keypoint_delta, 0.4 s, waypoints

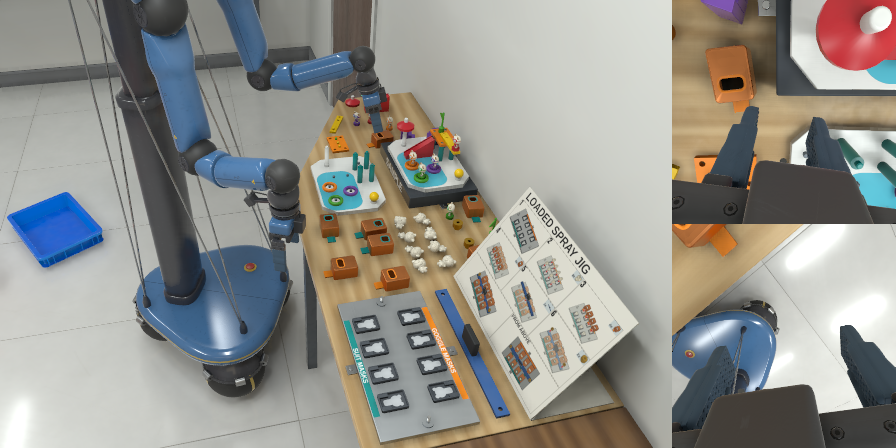R -106 991 1070, 0 100 0, -23 0 -97, 94. L 141 980 1650, 25 97 1, 6 -1 -100, 44. Base. Camera 1894, 1 64 76, 100 -1 0

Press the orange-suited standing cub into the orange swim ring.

R500500500 L563536654472506499475505499 B500500500
